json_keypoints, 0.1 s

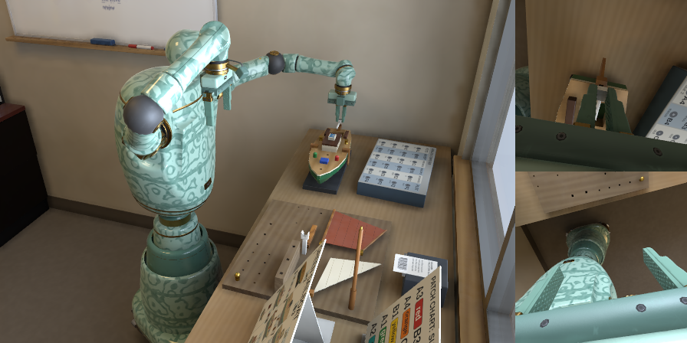R 303 -199 1278, 0 0 -100, 0 -100 0, 110. L 533 537 985, 0 0 -100, 100 0 0, 13. Base. Camera 813 -1324 1800, -29 82 -50, 94 33 -1
{"right": {"points": [303.5, -199.0, 1398.4, 303.3, -134.2, 1278.3, 303.4, -264.2, 1278.5]}, "left": {"points": [532.6, 536.6, 1105.1, 549.2, 536.9, 985.1, 516.4, 537.0, 985.0]}, "base": [0.0, 0.0, 0.000]}

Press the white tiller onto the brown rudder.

{"right": {"points": [303.3, -199.2, 1398.4, 303.2, -134.3, 1278.4, 303.3, -264.3, 1278.5]}, "left": {"points": [532.1, 536.3, 1099.4, 542.3, 536.6, 979.4, 522.3, 536.6, 979.3]}}
